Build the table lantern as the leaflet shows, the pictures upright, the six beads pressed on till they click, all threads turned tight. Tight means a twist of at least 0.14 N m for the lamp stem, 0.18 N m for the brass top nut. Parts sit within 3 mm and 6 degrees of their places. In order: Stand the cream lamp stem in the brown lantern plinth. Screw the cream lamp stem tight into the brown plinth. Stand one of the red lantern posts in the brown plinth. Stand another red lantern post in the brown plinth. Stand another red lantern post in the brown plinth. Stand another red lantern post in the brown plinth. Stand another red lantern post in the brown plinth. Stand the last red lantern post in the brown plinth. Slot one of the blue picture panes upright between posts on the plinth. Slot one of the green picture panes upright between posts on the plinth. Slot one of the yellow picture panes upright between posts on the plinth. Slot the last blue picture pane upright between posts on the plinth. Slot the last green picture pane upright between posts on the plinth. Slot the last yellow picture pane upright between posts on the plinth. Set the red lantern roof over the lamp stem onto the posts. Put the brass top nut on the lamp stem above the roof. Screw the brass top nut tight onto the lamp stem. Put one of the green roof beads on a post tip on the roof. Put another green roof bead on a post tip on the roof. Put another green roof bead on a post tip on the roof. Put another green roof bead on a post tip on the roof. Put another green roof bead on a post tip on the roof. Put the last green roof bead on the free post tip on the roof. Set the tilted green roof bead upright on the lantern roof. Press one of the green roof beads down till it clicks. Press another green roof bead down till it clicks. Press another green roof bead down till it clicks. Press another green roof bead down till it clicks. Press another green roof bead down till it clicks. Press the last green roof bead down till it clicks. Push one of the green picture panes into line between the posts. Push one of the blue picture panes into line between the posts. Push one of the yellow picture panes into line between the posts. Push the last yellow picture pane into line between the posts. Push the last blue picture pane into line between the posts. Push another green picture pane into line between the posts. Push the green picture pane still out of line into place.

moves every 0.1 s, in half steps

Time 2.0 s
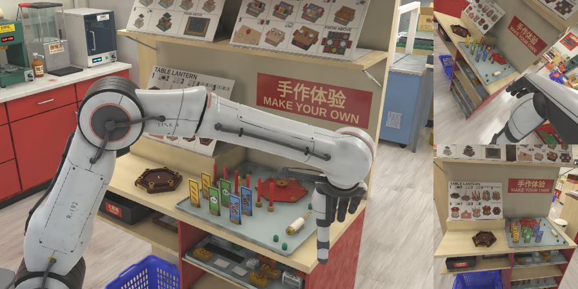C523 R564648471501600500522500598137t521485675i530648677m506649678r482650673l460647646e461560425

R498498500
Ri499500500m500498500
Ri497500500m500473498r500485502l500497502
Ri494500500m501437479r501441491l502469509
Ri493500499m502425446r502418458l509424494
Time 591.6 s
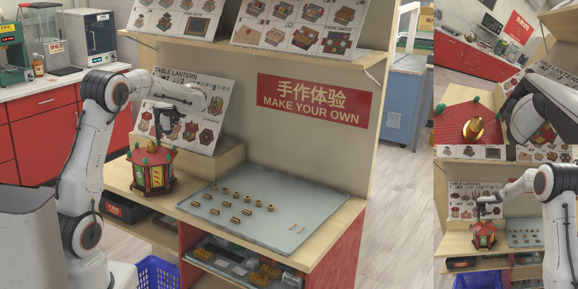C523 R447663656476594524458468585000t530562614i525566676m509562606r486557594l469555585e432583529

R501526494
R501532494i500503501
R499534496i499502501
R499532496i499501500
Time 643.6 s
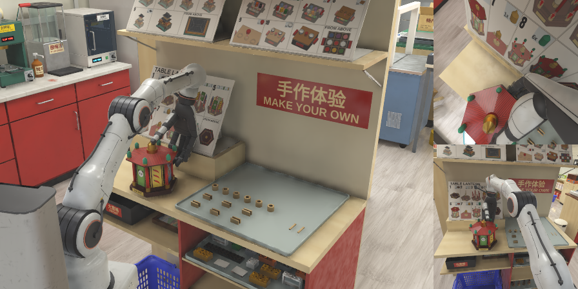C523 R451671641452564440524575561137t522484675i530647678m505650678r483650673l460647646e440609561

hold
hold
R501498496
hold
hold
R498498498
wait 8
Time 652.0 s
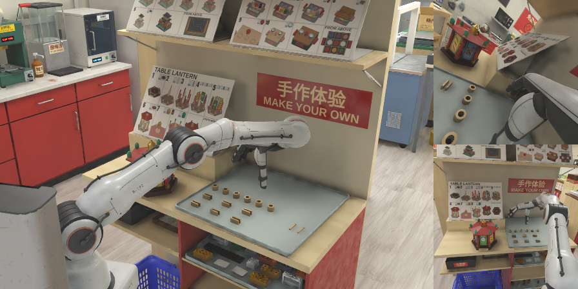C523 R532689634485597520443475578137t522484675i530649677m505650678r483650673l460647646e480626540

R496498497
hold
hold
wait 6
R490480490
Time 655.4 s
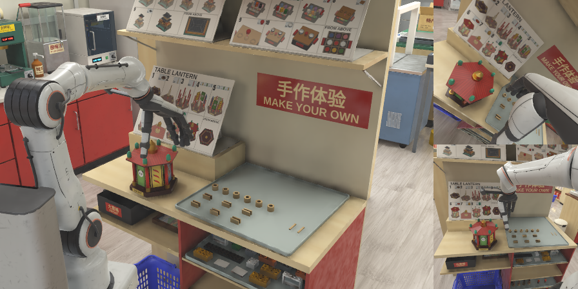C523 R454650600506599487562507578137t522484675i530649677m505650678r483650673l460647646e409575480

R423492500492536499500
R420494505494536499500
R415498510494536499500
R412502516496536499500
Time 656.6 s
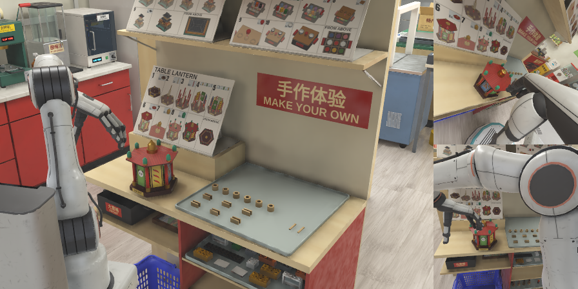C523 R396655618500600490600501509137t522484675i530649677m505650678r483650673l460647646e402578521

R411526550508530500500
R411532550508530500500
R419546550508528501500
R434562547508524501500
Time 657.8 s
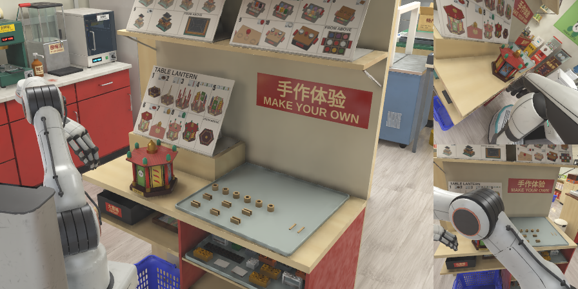C523 R370680637500600500598500478137t522484675i530649677m505650678r483650673l460647646e384598549

hold
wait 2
R505498497
R505500495
hold
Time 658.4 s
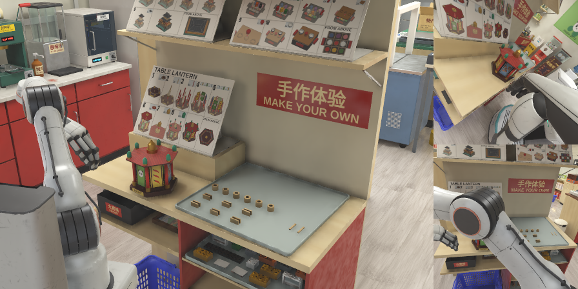C523 R371680637500600500598500478137t522484675i530649677m505650678r483650673l460647646e384598549

hold
hold
hold
hold
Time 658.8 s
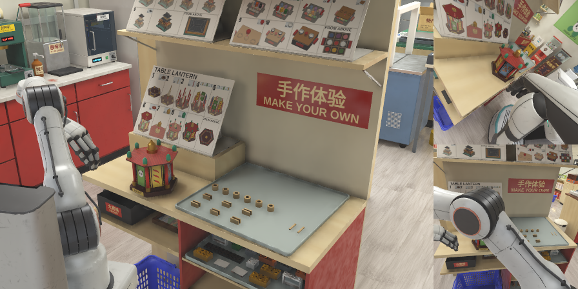C523 R371680637500600500598500478137t522484675i530649677m505650678r483650673l460647646e384598549

hold
hold
hold
hold
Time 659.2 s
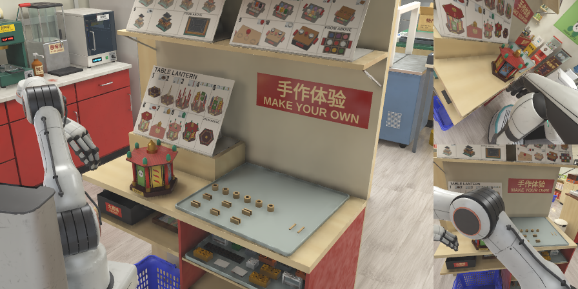C523 R371680637500600500598500478137t522484675i530649677m505650678r483650673l460647646e384598549

done
